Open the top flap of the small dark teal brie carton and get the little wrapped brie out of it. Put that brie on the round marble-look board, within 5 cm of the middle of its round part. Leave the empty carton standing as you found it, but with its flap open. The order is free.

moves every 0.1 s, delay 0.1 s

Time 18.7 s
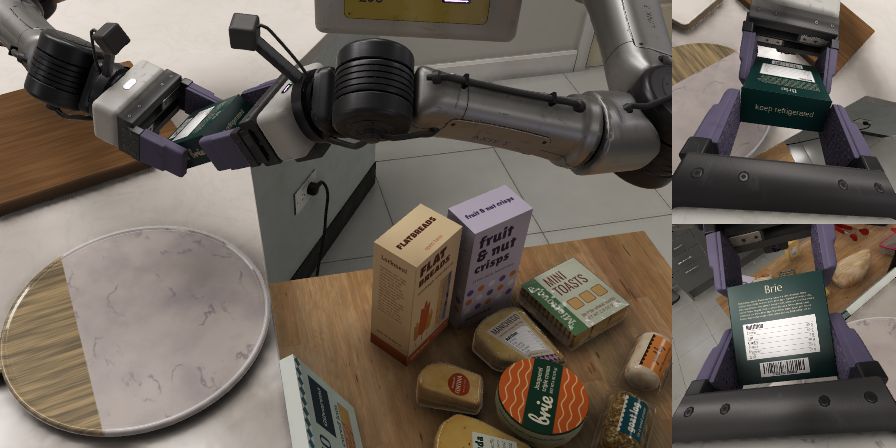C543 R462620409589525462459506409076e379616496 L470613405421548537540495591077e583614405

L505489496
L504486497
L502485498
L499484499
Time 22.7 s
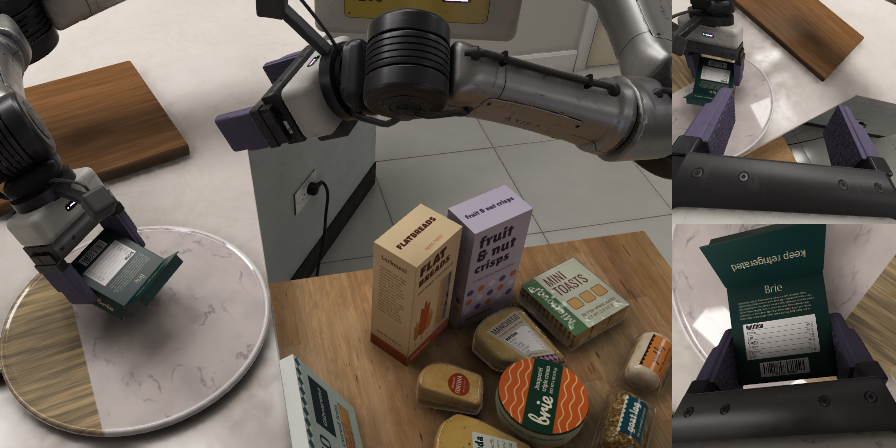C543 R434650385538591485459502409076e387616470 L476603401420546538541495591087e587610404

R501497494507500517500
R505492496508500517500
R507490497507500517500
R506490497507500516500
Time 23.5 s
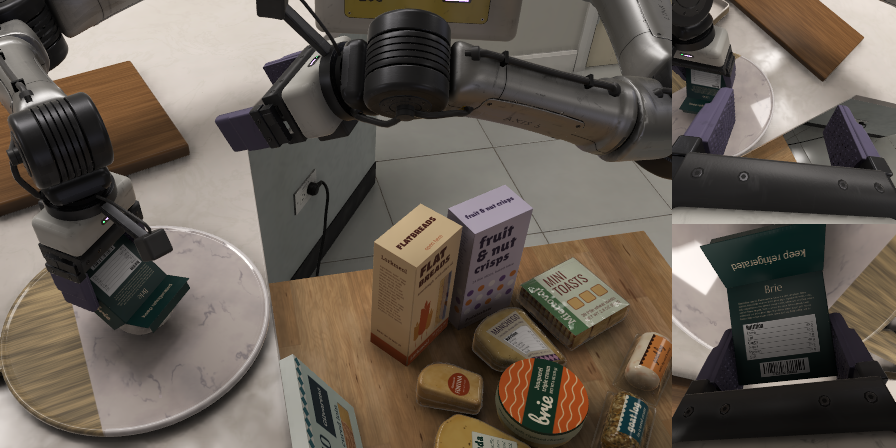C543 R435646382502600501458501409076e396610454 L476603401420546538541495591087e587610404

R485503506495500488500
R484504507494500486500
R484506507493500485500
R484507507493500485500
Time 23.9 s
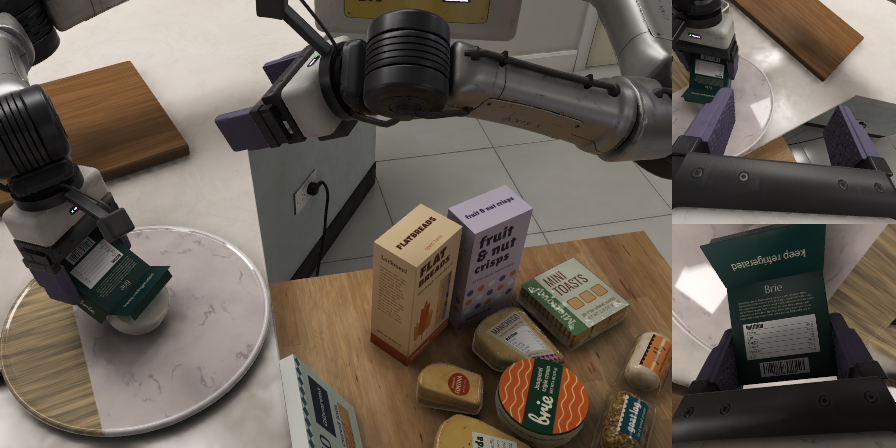C543 R429647385517598494458501409076e391612461 L476603401420546538541495591087e587610404

R483505508494500487500
R483502507494500488500e487498525
R484495507495500488500
R487487507495500488500
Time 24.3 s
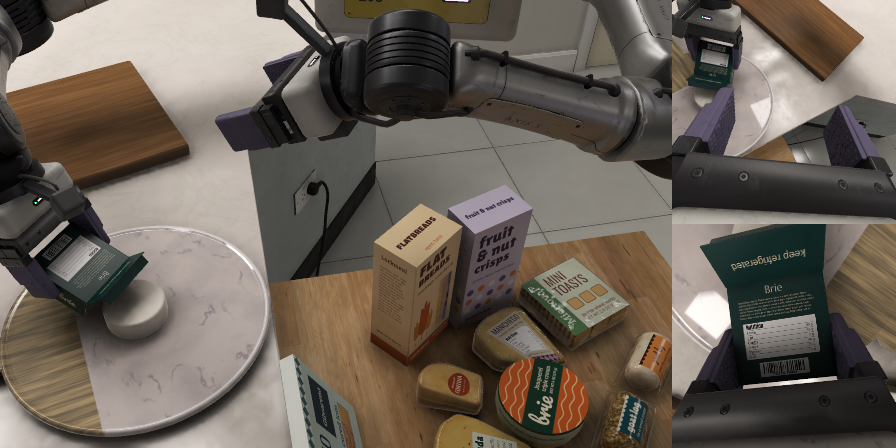C543 R423649388536592485459501409076e386613473 L476603401420546538541495591087e587610404

R497480508495500488500
R508477510494500486500
R520477512494500484500
R529479514494500483500
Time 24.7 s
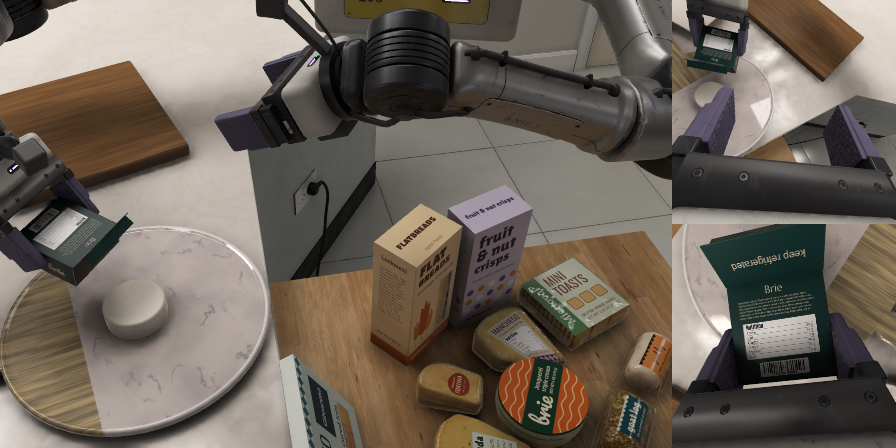C543 R423640392552582477459501409076e382612481 L476603401420546538541495591087e587610404

R535481516494501483500
R537482516494501482500
R537481516493500482500
R536482516493500482500
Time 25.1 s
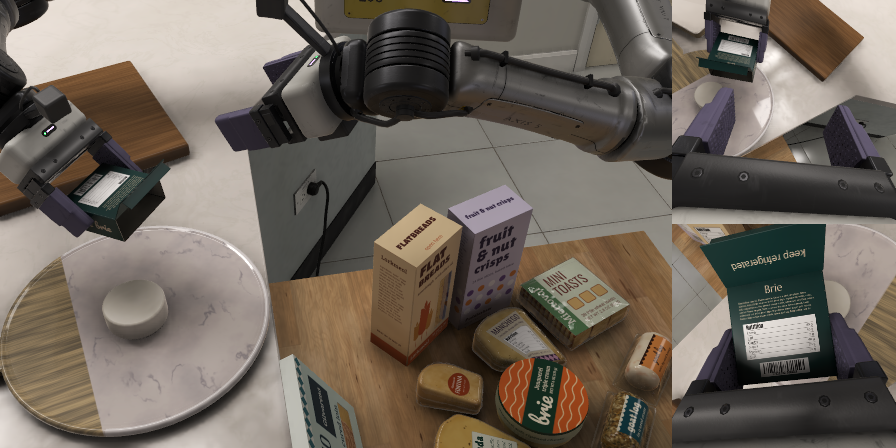C543 R437632398571564470458503409076e380612488 L476603401420546538541495591087e587610404

R536482517494500482500
R536482516494500482500
R534482515494500483500 L499501501
R531484514494500484500e499501507 L497504502
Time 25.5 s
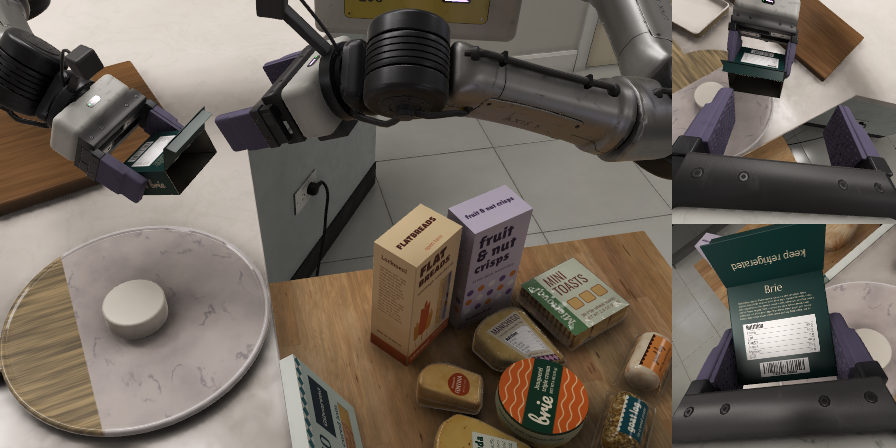C543 R452624405584541465459505409076e379612494 L476603401420546538541495591087e587610404

R524487511495500487500 L491509505
R515492508497500492500 L485514507
R507496504499500496500 L480518509
R503498501 L479518510
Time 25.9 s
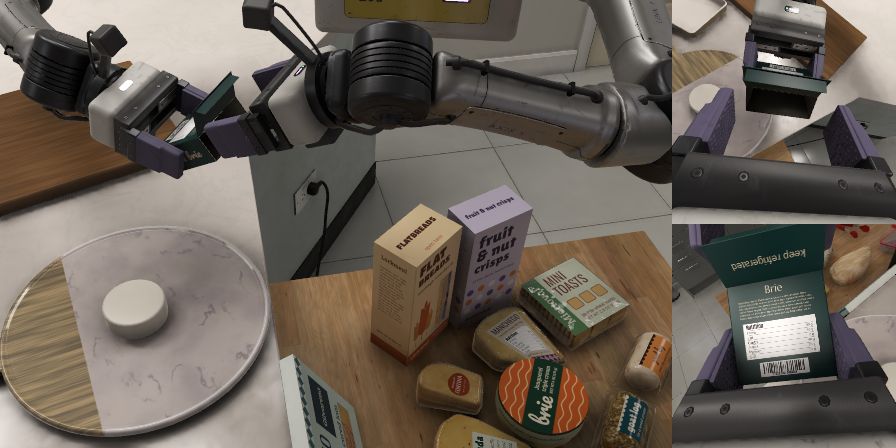C543 R461620409589526462460506409076e379613496 L472608403420547538541495591087e585612404

L484515508
R500500500 L490510506
L495505503
hold
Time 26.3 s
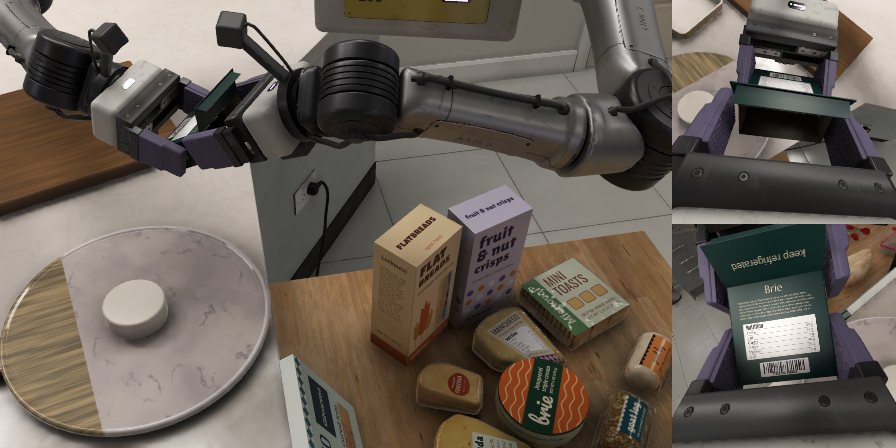C543 R462619409589525462460506409076e379613496 L466613406420546538541495591087e580615405

L500500500
hold
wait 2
L500500500500501500497
hold
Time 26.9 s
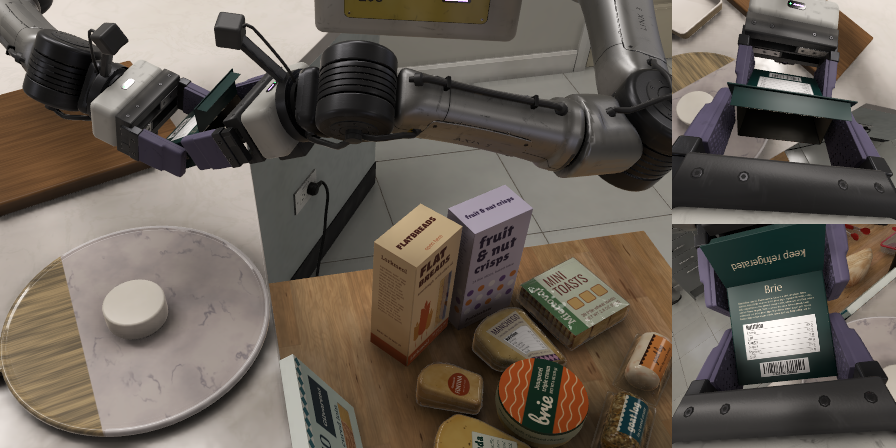C543 R462620409589525462460506409076e379613496 L466614407420546538541495591087e579615405

L500500500500500500500
hold
L500500500500500500497
hold
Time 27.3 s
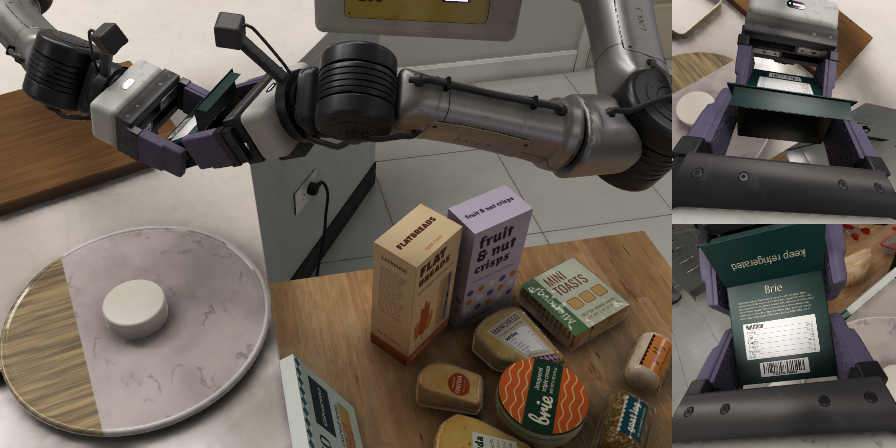C543 R462620409589525462460506409076e379613496 L466614407420546539541495591081e579615405

L500500500500500500497
hold
L500500500500500500497
hold
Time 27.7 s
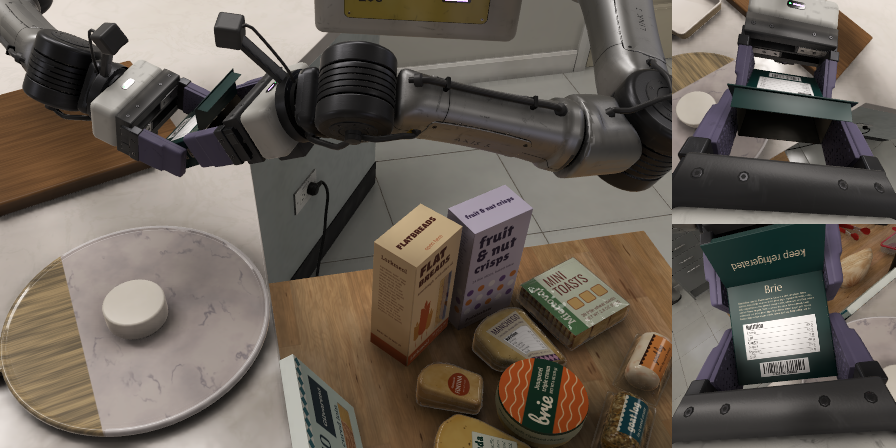C543 R462620409589525462460506409076e379613496 L466614407420546539541495591077e579615405

hold
hold
hold
hold
R500500500500500500514
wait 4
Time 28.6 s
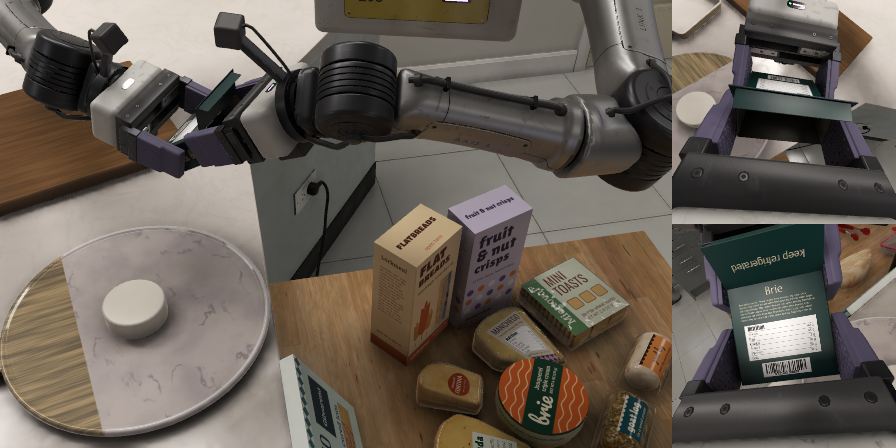C543 R462619409589525462460506409086e379613496 L466614407420546539541495591077e579615405

hold
R497499501
R492498503
R484496507
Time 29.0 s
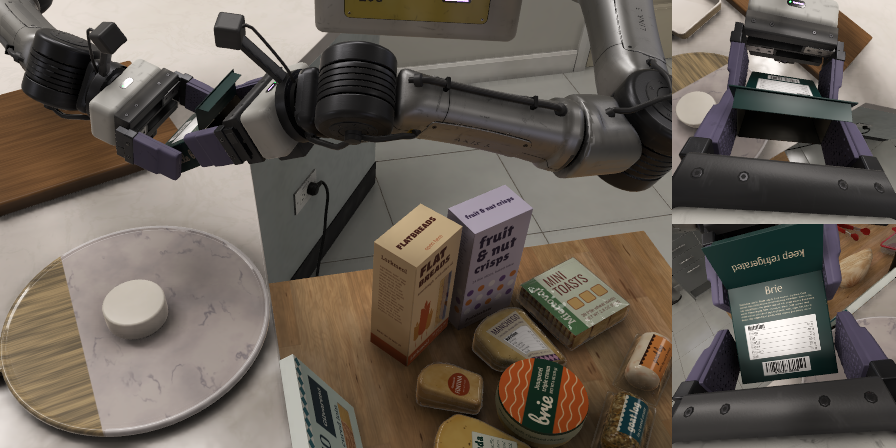C543 R461619409589525462460506409090e379613497 L466614407420546539541495591077e579615405

R475493511
R471492512 L502503498499499498500
R472492511 L505506496498499495500
R480493508 L509511493497499491500
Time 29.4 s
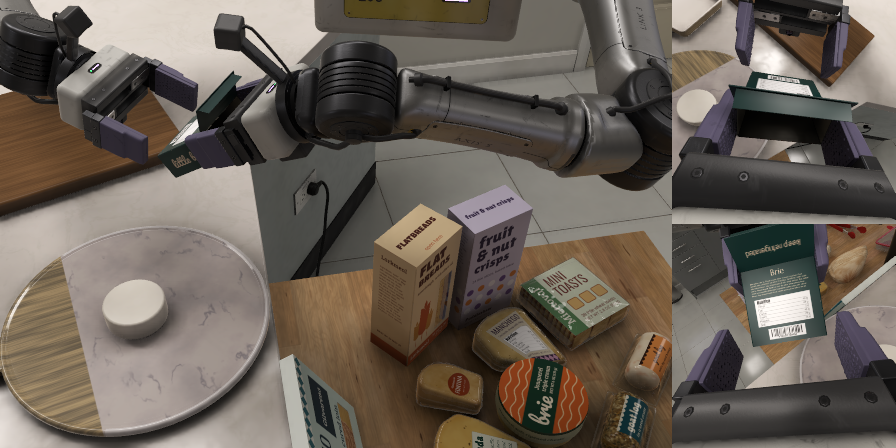C543 R451617413589525462459506409090e377607505 L466614406421548538540495591077e580615405

R489496505 L513515490495498488500
R495499502 L515519488494498485500
L517521487494497483500
L518522487494497483500e503479497
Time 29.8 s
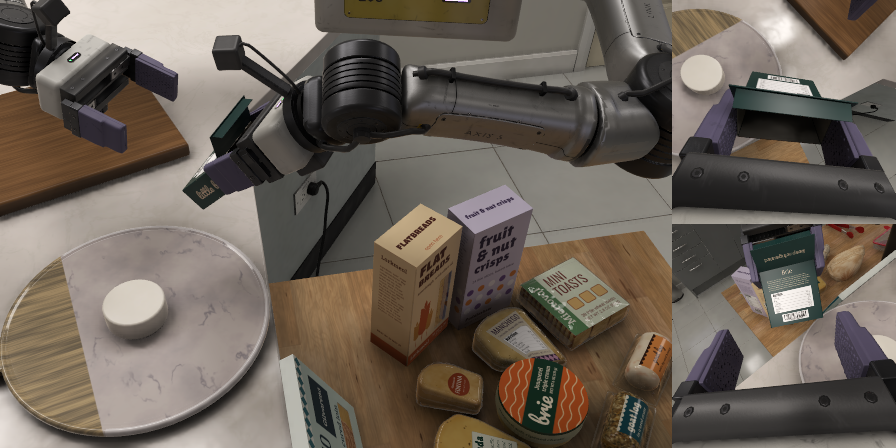C543 R446615415589525462460506409090e376603509 L471621402430564532537495593077e582609404

L518521487493497483500
L518521487493498483500
L518521486493498483500
L518521487493497483500
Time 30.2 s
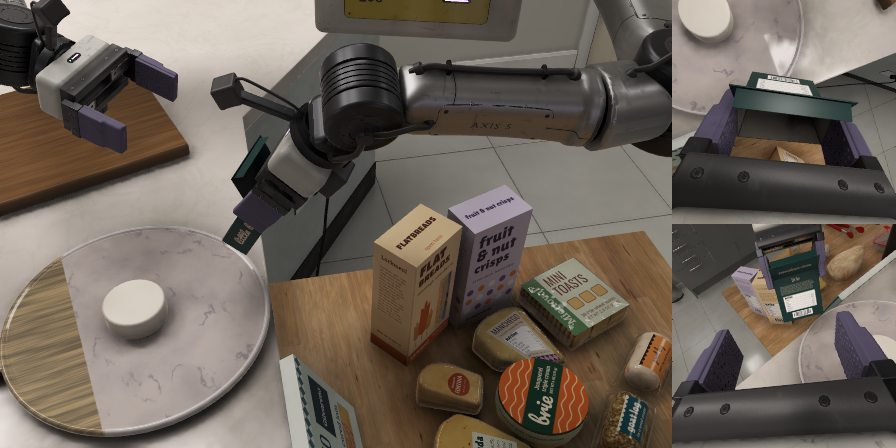C543 R446615415589525462460506409090e376603509 L480631395450584521532496595077e583600403

L518520487493497483500
L519521487494497483500
L519520487494497483500
L518521487494498483500
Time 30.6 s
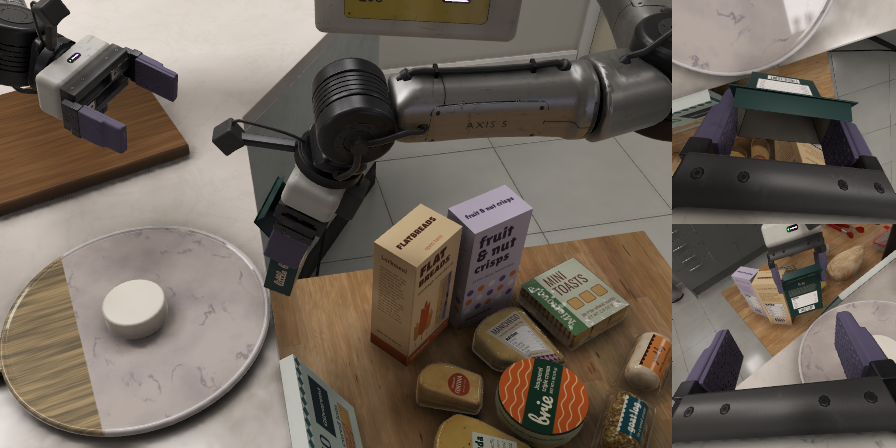C543 R446615415589525462460506409090e376603509 L488640390471595511527497596077e581596403

L517522487493498484500
L514528490495498487500
L510535494496498491500e493506500
L506543496498499494500
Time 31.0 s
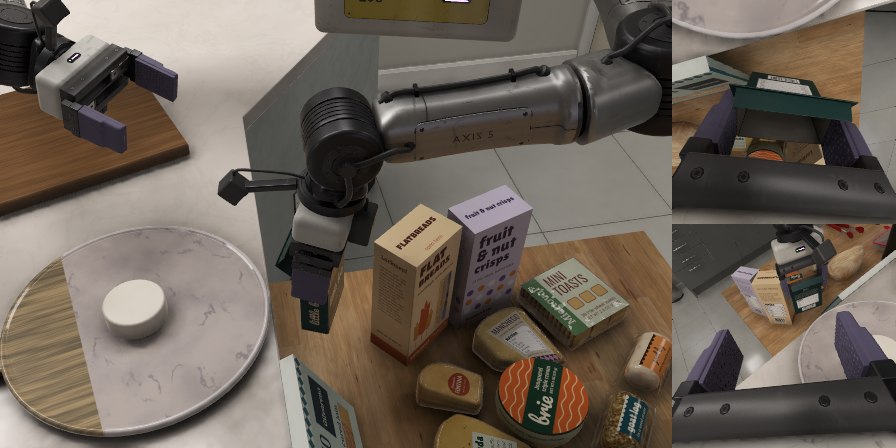C543 R446615415589525462460506409090e376603509 L494652386490599502524500597077e577596403

L503547498
L501546500
L500541501
L499532500
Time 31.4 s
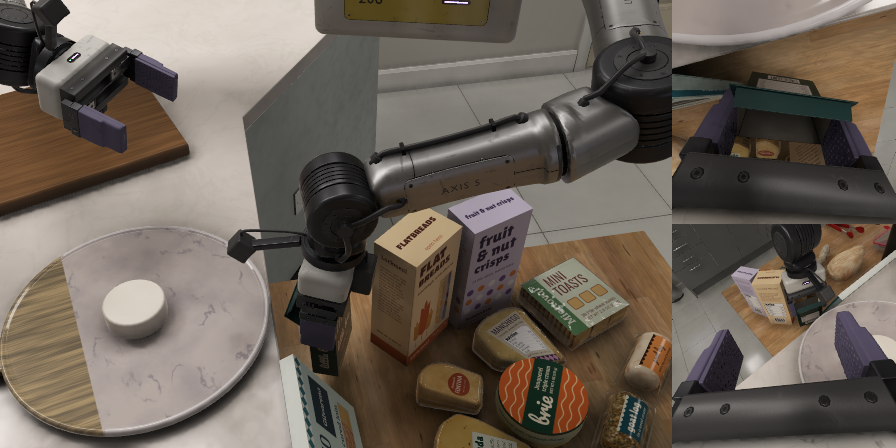C543 R446615415589525462460506409090e376603509 L494669385492600502524500597077e576604404

L500524500
L500515500e497504501
L500509500e498501501
L500504499
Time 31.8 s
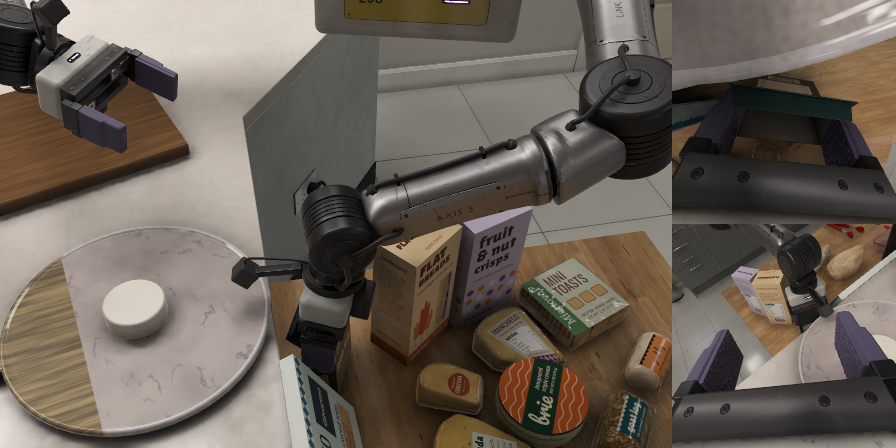C543 R446615415589525462460506409090e376603509 L494677385492600502524500597077e574610405

hold
hold
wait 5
R500499501
hold
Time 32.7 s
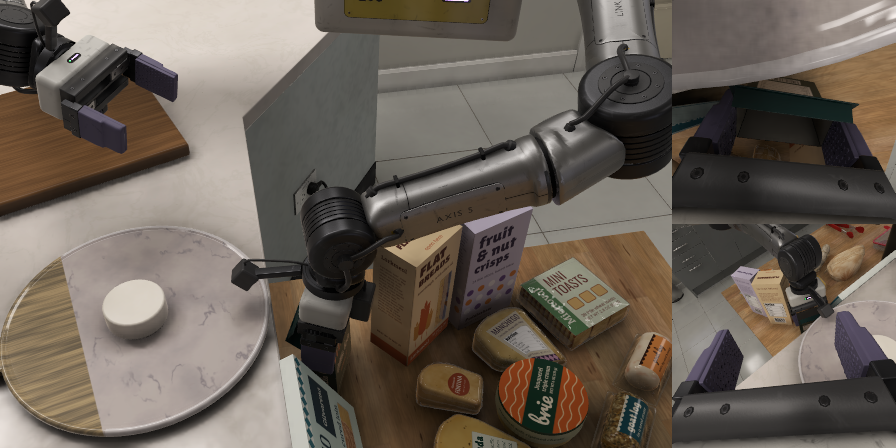C543 R446615415589525462460506409090e376603509 L494678385492600502524500597077e574610405

hold
hold
L500500500
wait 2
R500500499
L500500500500500500508
hold
